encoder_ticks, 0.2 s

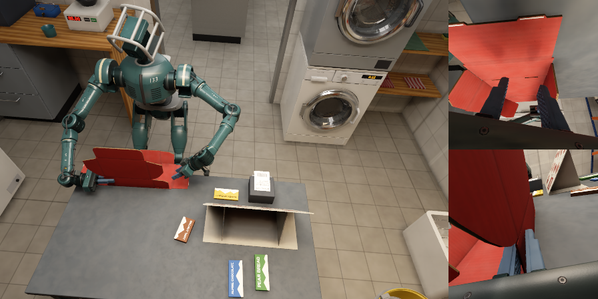R joints 66 24 -79 37 -16 84 -107, 570 -83 58, -14 99 -5, 99 14 0, 8. L joints 76 56 -82 81 -53 69 -93, 515 221 62, 0 -71 -70, 95 -21 21, 42. Torso joints 283. Base. Camera 1287 453 1194, -64 0 -76, -6 100 4
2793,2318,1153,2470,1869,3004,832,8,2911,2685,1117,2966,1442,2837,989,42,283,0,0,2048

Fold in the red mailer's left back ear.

2794,2313,1149,2460,1863,3007,829,4,2868,2670,1140,2891,1516,2798,1028,42,283,0,0,2048
